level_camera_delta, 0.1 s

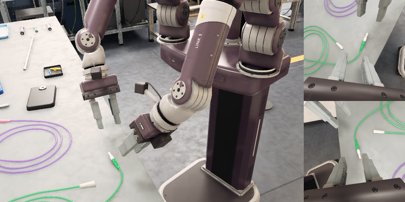R -136 464 648, 21 87 -45, -91 -1 -42, 38. L -70 471 547, -61 77 18, 66 38 65, 34. Base. Camera 570, -2 53 85, 100 4 0

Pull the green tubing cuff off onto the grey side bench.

R501526474497495498500 L484516507494518496500 B500500500
